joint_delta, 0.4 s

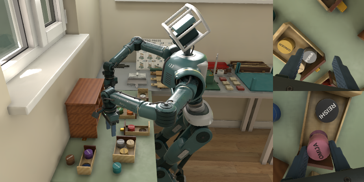R joints 101 29 -116 87 -78 70 -83, 509 -143 67, 0 0 -100, -68 -73 0, 40. L joints 96 67 -97 104 92 -88 68, 439 341 121, -1 0 -100, 51 -86 0, 56. Torso joints 351. Base. Camera 291 1267 851, 2 -88 -47, -100 -3 1

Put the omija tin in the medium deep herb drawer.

R481492483491490473503491
